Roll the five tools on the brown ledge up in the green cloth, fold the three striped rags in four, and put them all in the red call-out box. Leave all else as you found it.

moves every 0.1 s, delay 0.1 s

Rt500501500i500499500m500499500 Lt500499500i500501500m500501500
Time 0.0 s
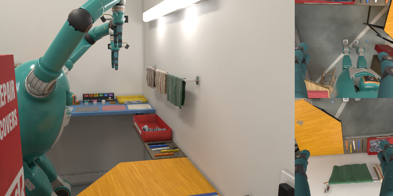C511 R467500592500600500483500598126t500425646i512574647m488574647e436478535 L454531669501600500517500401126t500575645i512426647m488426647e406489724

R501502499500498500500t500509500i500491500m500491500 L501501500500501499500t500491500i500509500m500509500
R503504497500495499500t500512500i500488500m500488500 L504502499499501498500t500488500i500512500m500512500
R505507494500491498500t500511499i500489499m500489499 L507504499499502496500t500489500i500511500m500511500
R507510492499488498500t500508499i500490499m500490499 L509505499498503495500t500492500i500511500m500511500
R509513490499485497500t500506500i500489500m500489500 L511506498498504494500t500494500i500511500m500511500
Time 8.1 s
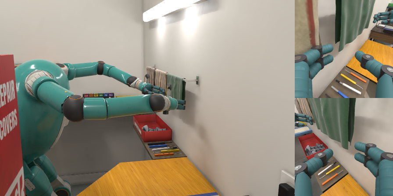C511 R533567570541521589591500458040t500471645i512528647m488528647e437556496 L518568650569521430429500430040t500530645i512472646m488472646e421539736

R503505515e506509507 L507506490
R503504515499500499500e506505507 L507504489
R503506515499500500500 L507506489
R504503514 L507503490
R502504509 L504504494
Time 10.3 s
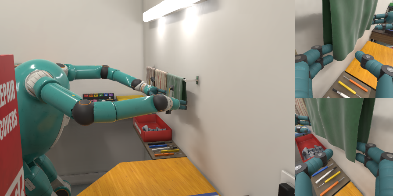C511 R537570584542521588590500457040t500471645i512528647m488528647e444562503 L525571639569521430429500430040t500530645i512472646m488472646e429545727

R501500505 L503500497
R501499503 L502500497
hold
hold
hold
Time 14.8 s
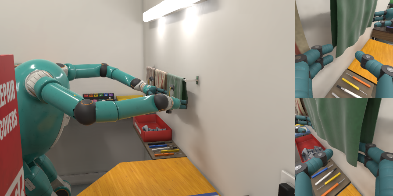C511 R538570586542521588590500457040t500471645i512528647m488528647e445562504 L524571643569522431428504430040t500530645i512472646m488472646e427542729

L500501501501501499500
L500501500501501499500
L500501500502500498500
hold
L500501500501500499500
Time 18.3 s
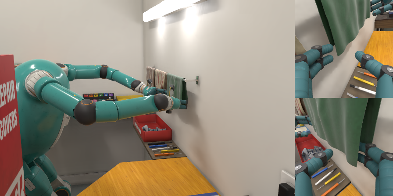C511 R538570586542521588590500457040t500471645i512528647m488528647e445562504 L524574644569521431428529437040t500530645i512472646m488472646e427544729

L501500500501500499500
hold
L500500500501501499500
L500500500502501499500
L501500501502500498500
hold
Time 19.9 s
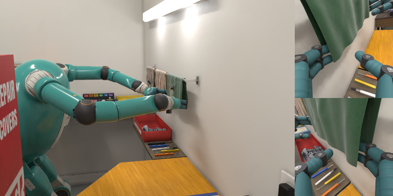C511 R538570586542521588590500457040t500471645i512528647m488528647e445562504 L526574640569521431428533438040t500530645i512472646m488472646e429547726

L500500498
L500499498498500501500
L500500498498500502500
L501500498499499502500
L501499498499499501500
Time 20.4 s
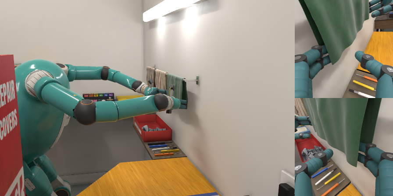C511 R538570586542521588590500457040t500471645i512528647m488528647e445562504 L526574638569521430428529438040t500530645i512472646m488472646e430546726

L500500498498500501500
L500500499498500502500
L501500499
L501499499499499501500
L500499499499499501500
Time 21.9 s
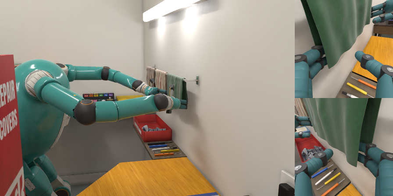C511 R538570586542521588590500457040t500471645i512528647m488528647e445562504 L527573636569521431427519434040t500530645i512472646m488472646e431547725

L500499500499499502500
L500500500498500501500
L500499500498500501500
L500500500
L500499500499499501500
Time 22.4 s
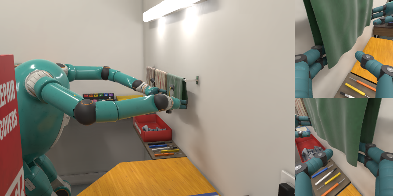C511 R538570586542521588590500457040t500471645i512528647m488528647e445562504 L527572636569521430427515433040t500530645i512472646m488472646e431547724

hold
hold
hold
hold
hold
Rt500505500i500495500m500495500 L501499500500500501500t500496500i500504500m500504500
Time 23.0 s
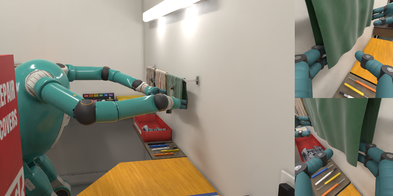C511 R538570586542521588590500457040t500471645i512528647m488528647e445562504 L527572636569521431428514432040t500530645i512472646m488472646e431547725

R501500500 L501499500499500501500
Rt500505500i500495500m500495500 L502499501498500501500t500496500i500504500m500504500
R502501500t500505500i500495500m500495500 L502500502498500502500t500496500i500504500m500504500
R502500499t500505500i500495500m500495500 L503498502498499503500t500496500i500504500m500504500
R502500499t500505500i500495500m500495500 L503498502497499503500t500496500i500504500m500504500
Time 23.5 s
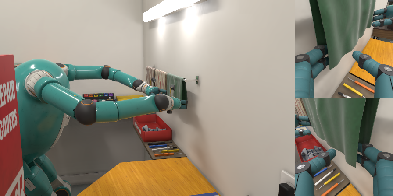C511 R538571586542521588590500457026t500478645i512521646m488521647e445562505 L528571637569521430428510432030t500524645i512478646m488478646e431545724

R503500498t500505500i500495500m500495500 L502500501497499503500t500496500i500504500m500504500
Rt500505500i500495500m500495500 L503499501497499503500t500496500i500504500m500504500
R502500499t500505500i500495500m500495500 L503499502497499502500t500496500i500504500m500504500
R502500499t500505500i500495500m500495500 L502499502498500502500t500496500i500504500m500504500
Rt500505500i500495500m500495500 L501500501499500502500t500496500i500504500m500504500
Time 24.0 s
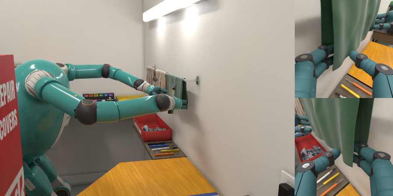C511 R539570585542521588590500457013t500485645i512515647m488515647e446562505 L529571638569521431429503430019t500519645i512483646m488483646e432543723

R501499499t500505500i500495500m500495500 L501498501499499501500t500496500i500504500m500504500
R501500500t500505500i500495500m500495500 Lt500496500i500504500m500504500
Rt500505500i500495500m500495500 L501500500t500496500i500504500m500504500
Rt500505500i500495500m500495500 Lt500496500i500504500m500504500
Rt500505500i500495500m500495500 Lt500496500i500504500m500504500
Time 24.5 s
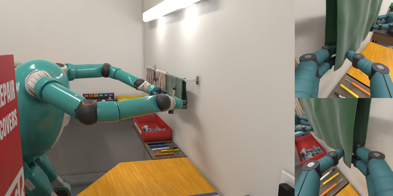C511 R540570585542521588590500457000t500493645i512507647m488507647e446562506 L530571638569521431429500430006t500512645i512489646m488489646e432542723

Rt500505500i500494500m500494500 Lt500496500i500504500m500504500
Rt500504498i500497498m500496498 Lt500496500i500505500m500505500
Rt500511495i500491496m500490496 Lt500496500i500505500m500505500
Rt500518491i500486493m500486493 Lt500496500i500505500m500505500
Rt500519490i500485493m500484493 Lt500495500i500506500m500506500
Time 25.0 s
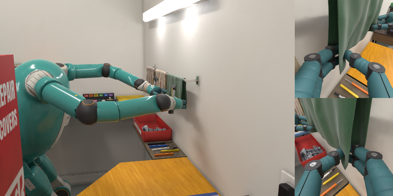C511 R540570585542521588590500457000t500495646i512505647m488505647e446562506 L530571638569521431429500430000t500508646i512494647m488494647e432542723

Ri500485493 Lt500496499
Lt500491496i500507497m500507497
Lt500484493i500513494m500512494
Lt500480490i500516492m500516492
hold
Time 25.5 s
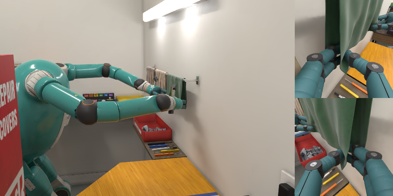C511 R540570585542521588590500457000t500495646i512505647m488504647e446562506 L530571638569521431429500430000t500507647i512496648m488496648e432542723

Lt500481490
hold
hold
hold
R497498499500500501500 L497498500499500502500
R494496498500500503500 L493496499499500503500
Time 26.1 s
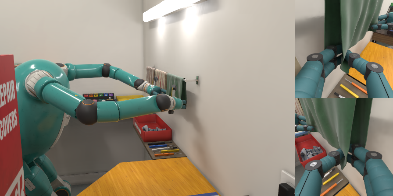C511 R540570585542521588590500457000t500495646i512505647m488504647e446562506 L529571638569521431429500430000t500506647i512496648m488496648e432542723

R490494497499500505500 L490493498499500505500
R488492497499500506500 L488492498499500506500
R486490496499500507500 L486489498499500507500
R484490496499499508500 L484490498499500509500
R484488497499499509500 L483488497498501509500
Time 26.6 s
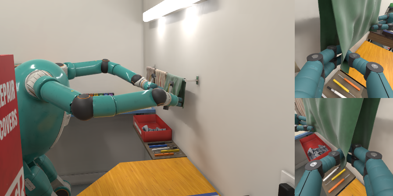C511 R533567583539527588590509457000t500495646i512505647m488504647e443557501 L523567637566527430430491430000t500506647i512496648m488496648e430535725

R484489497498500509500 L483488497499501508500
R483488496498500508500 L484488497499500508500
R483488496499499508500 L484488497499500509500
R484488497499499509500 L483488497499500509500e491461491
R484487497498500509500 L483486497499500508500e490464490
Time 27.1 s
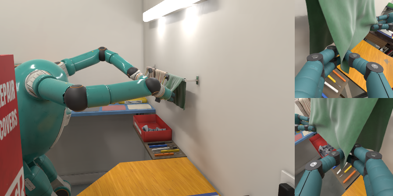C511 R524560581534535587588523457000t500495646i512504647m488504647e439547496 L514560635561535429432477431000t500506647i512496648m488496648e427515723

R483487497498500508500 L484489498499500509500e491462484
R484487497498499508500 L484486497498500508500e489458480
R484488497499499509500 L484487497499500509500e488462480
R484487497499500509500 L484486497499500509500e487467482
R483487497498500508500 L484487497499500509500e486471484
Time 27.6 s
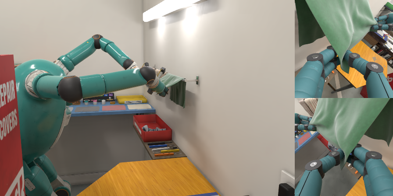C511 R515554580527542586583535456000t500495646i512504647m488504647e435539493 L505553634555542428437465431000t500506647i512496648m488497648e421495716

R484485498498499508500 L484486498499500508500e486475486
R485487497499500508500 L485487498499500508500e487479488
R487489497499500507500 L487489498499500507500e489483491
R490491498499499505500 L490492498499500505500e491488494
R493493499499500504500 L493494498500500504500e494492495
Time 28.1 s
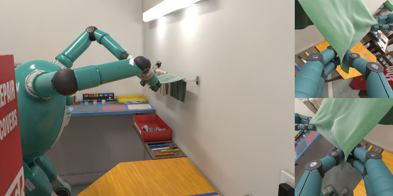C511 R507547578521548585577545455000t500495646i512504647m488504647e432532491 L496547633548548427442455432000t500506647i512496648m488497648e414482709

L496498499500500503500e497496497
Le498498499
hold
hold
R500499500
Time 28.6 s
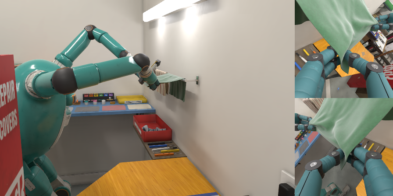C511 R506546578520549585576547455000t500495646i512504647m488504647e431531491 L495546632547549427444453432000t500506647i512496648m488497648e412480708

hold
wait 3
L500500500501499499500
R499500500 L499500499501497499500
R499499499 L499499499502496499500
R499499499 L498498499503495499500
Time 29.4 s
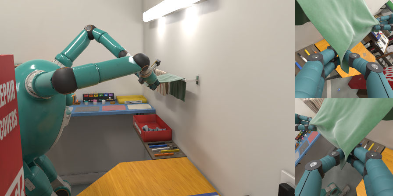C511 R505546578520549585576547455000t500495646i512504647m488504647e431531491 L495546632549550429445454430000t500506647i512496648m488497648e412480708

R499498499 L498498498504494498500
R498498499 L498497498504493498500
R498497499 L498497498504493498500
R498496499 L498496498504493498500
R499495499 L498495498504493498500
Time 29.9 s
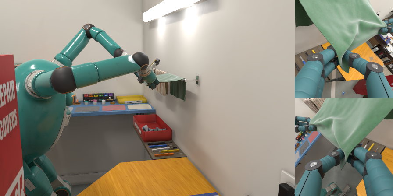C511 R505545578520549585576547455000t500495646i512504647m488504647e430530490 L494544631559553439452461421000t500506647i512496648m488497648e409479709

R499495499 L498495498505493498500
R498494499 L498494498505493498500
R498494499 L498495498504493499500
R499494499 L498494498504493499500e498496496
R499493499 L498493498505493498500
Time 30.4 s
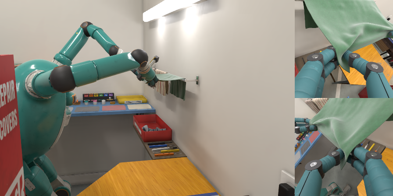C511 R504542577520549585576547455000t500495646i512504647m488504647e430529490 L493541631568555452462469413000t500506647i512496648m488497648e407476706

R499493499 L498494499504493498500
R499493499 L498493498504494498500e499496495
R499492499 L499492498503496499500e498497497
R499491499 L499491499502497499500e497498499
R499490499 L499490500e496499501
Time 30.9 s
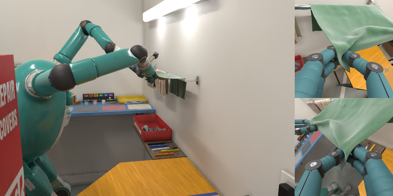C511 R503538577520549585576547455000t500495646i512504647m488504647e430528490 L493538630574556463471477407000t500506647i512496648m488497648e406474704

R499487499 L499487499e496499503
R499485499 L499485499e496500505
R499484499e501493502 L498484499e496500506
R499483499 L498483499e497501506
R498480499 L499480500e498502508
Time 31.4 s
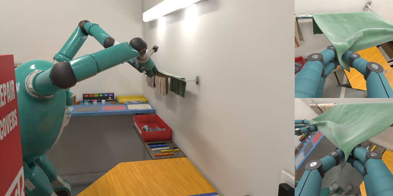C511 R503530576520549585576547455000t500495646i512504647m488504647e430526491 L492530629575555464472477407000t500506647i512496648m488497648e404474705

R499479499 L500479499e500504509
R499477499 L499477499e500505509
R499476499 L499476499e501506508
R499474499 L499474499e502506507
R499472499 L499472499e504507507
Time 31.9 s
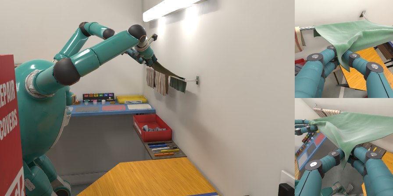C511 R502518576520549585576547455000t500495646i512504647m488504647e432524493 L491517629575556464472477407000t500506647i512496648m488497648e404476710

R499471500 L499472499e507509507
R499470500 L499471499e508509505
R499470499 L499470499e509508503
R499469499 L499469499e510507500
R499468500 L499468499e510506498
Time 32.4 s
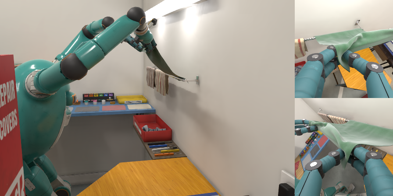C511 R501501575520549585576547455000t500495646i512504647m488504647e437520498 L491501629575555464472477407000t500506647i512496648m488497648e408480712

R499470500 L500470499e509504496
R499473499 L500473499499501500500e508502494
R499478500 L499479499e506501495
R500485500 L499485499500500500500e505501495
R500492500 L500491500
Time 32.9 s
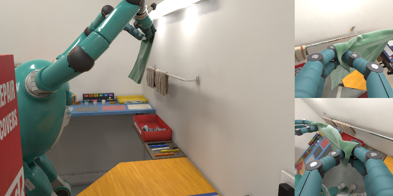C511 R501487575520549585576547455000t500495646i512504647m488504647e442513505 L490487629574556463471477407000t500506647i512496648m488497648e412482710

R500498500
hold
hold
hold
hold
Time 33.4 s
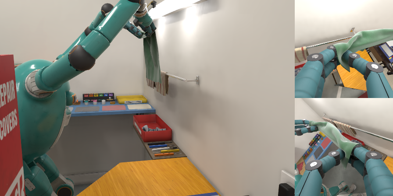C511 R501486575520549585576547455000t500495646i512504647m488504647e443512506 L490486629575555463472477407000t500506647i512496648m488497648e413482710

R500500500500499500500
B503496497
R500500500 B509490493
B515483488
B519477484
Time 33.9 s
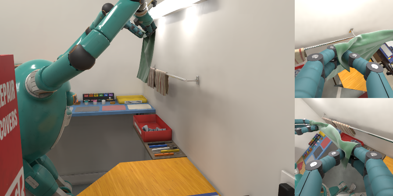C511 R502485571521549585576547454000t500495646i512504647m488504647e444512504 L492485625574555462470477407000t500506647i512496648m488497648e416482708

B523472480
B526469478
B528466476
B529465475
B529465475
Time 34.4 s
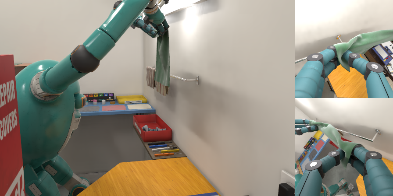C511 R515486545528549583571547448000t500495646i512504647m488504647e450512485 L509486600571555456463477410000t500506647i512496648m488497648e438482690

B527468477
B525471479
B521475482
B517480486
B512486490
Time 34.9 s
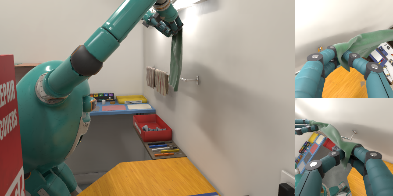C511 R525486518534549580567547443000t500495646i512504647m488504647e456512463 L524486573567556451456477413000t500506647i512496648m488497648e461482668

B506493494
hold
hold
hold
hold
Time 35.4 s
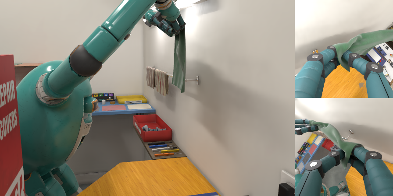C511 R526486514535549580566547442000t500495646i512504647m488504647e456512458 L526486569567555450454477414000t500506647i512496648m488497648e465482663

hold
hold
hold
hold
hold
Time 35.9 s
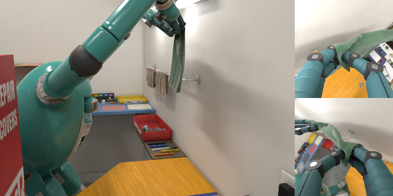C511 R526486514535549580566547442000t500495646i512504647m488504647e456512458 L526486569566555450454477414000t500506647i512496648m488497648e465482663

hold
hold
hold
R501503496500502501500 L503503497
R503506492499504502500 L506506492501499501500
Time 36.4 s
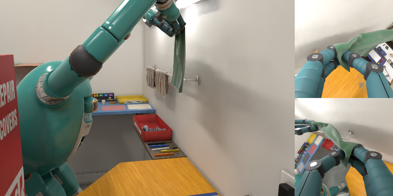C511 R526486514535549580566547442000t500495646i512504647m488504647e456512458 L526486569566555450454477414000t500506646i512496648m488497648e466482663

R504510488498506502500 L510510487502499502500
R505513484498508503500 L513513484502499502500
R505516481498510504500 L515517482502498502500
R506519481497510505500 L516519481502498502500
R506520481497511505500 L516521481502498502500
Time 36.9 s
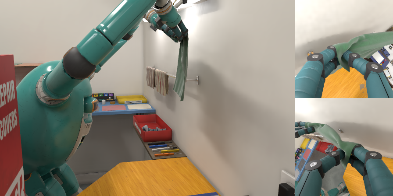C511 R529493506543554572554549431000t500495646i512504647m488504647e452514454 L533493561566559453457478412000t500506647i512496648m488497648e470483655

R506521482497511504500 L515521482502498502500
R505522484497511504500 L513522484502498503500
R504522485497511505500 L512523486503497503500
R504523488497511505500 L511524489503497502500
R504524490497511504500 L509525492502498502500
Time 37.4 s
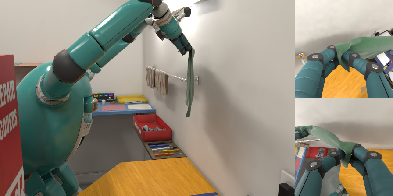C511 R532505497552561560534549420000t500495646i512504647m488504647e446516450 L540505551564565459462480410000t500507647i512497648m488497648e475486643

R503525493497511504500 L508525495502498502500
R502526496497510504500 L506525498502498502500e504504493
R502527498497507504500 L504527500502498502500
R502528499498503503500 L503528501502498501500
R502528499498502502500 L503530502502498501500
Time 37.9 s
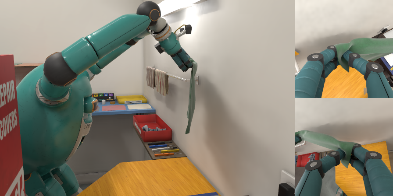C511 R534518494556568548518547413000t500495646i512504647m488504647e441518447 L543518549563568463465482408000t500507647i512497648m488497648e478490638

R501530499498502502500 L502530502502498501500
R501531499499501502500 L502531503502498501500
R501532499499501502500 L502533503502498501500
R501534499498501502500 L502534502502498500500
R501535499498501502500e495501498 L502535503502498500500
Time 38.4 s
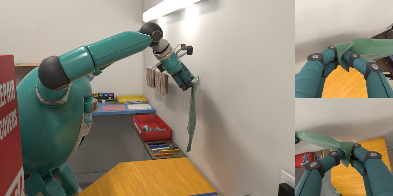C511 R535536495554571545514545412000t500495646i512504647m488503647e438520445 L544536549563571467469484406000t500507647i512497648m488497648e482494638

R502536498498501502500 L502536503502498501500
R501535498498502502500 L502537503503498501500
R501538499498502502500 L501538502e506510493
R501538498498501502500 L501538502502498501500
R501536498498501502500 L501536503502498501500
